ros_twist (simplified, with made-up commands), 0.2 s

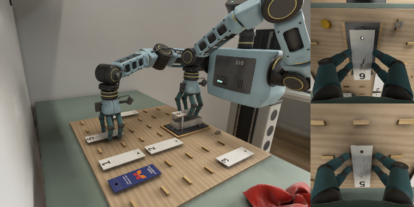R 628 -116 29, 0 0 -100, -1 100 0, 55, tips 19 -36 131, 19 36 131, -19 36 131, -19 -35 131. L 321 -36 88, 0 0 -100, -1 100 0, 44, tips 19 30 131, 19 -30 131, -19 -30 131, -19 30 131. Base. Camera 837 515 357, -51 -80 -31, -85 53 3

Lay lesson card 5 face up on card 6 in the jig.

right_twist: {linear: {x: 0.000, y: 0.000, z: 0.000}, angular: {x: 0.00, y: 0.00, z: 0.00}}
right_gripper: {position: 0.055}
right_thumb: {thumb_x: 0.000, thumb_y: 0.000, thumb_z: 0.000}
right_index: {index_x: 0.000, index_y: 0.000, index_z: 0.000}
right_middle: {middle_x: 0.000, middle_y: 0.000, middle_z: 0.000}
right_ring: {ring_x: 0.000, ring_y: 0.000, ring_z: 0.000}
left_twist: {linear: {x: 0.001, y: 0.003, z: -0.001}, angular: {x: 0.00, y: 0.00, z: 0.00}}
left_gripper: {position: 0.029}
left_thumb: {thumb_x: 0.000, thumb_y: 0.000, thumb_z: 0.000}
left_index: {index_x: 0.000, index_y: 0.000, index_z: 0.000}
left_middle: {middle_x: 0.000, middle_y: 0.000, middle_z: 0.000}
left_ring: {ring_x: 0.000, ring_y: 0.000, ring_z: 0.000}
cmd_vel: {linear: {x: 0.000, y: 0.000}, angular: {z: 0.00}}
